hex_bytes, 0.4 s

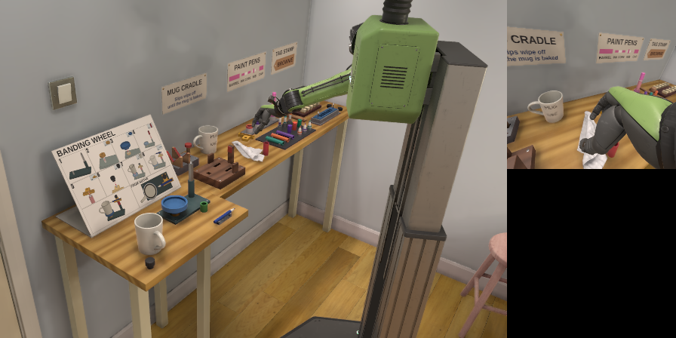R 48 747 1754, -50 86 -5, -22 -8 97, 26, tips 15 18 124, 16 74 125, 7 44 75, -10 40 66. Base. Camera 892, 2 47 88, 100 -5 0

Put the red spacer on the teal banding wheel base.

5AC8DC82B9828F3693BEE8008008007F381C8078018057F1800800800800800800
